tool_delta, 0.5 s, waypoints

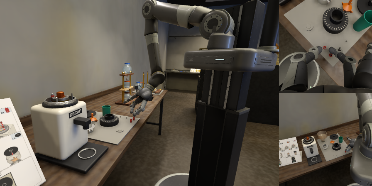R -26 316 877, -54 82 -22, -43 -4 90, 21, tips 0 -23 176, 30 125 156, 0 21 178, -30 124 157. Base. Camera 388, 1 21 98, 100 -3 0

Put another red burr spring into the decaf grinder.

R486498543500500500499t500501500i500501500m500499500r500500500 B500500500
